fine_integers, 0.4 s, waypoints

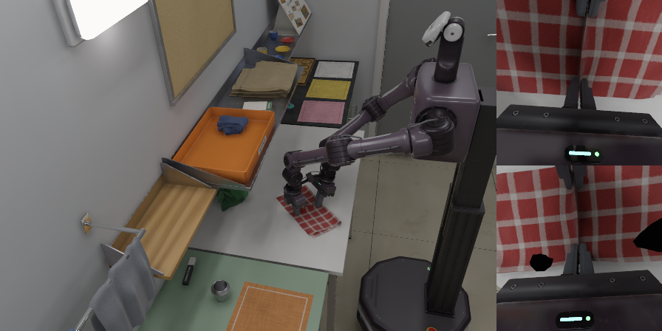R 473 36 16, 23 21 -95, 66 -75 0, 2. L 554 106 15, -5 -5 -100, -66 75 0, 3. Base. Camera 258 1483 1324, 27 -76 -59, -96 -28 -8
47328,3590,1646,-28058,-10539,-4469,204,55398,10558,1520,10792,-28846,393,334,0,0,0

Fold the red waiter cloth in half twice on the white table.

47402,3613,1673,-28055,-10537,-4474,0,55288,10563,1467,10802,-28812,397,0,7,-1,0
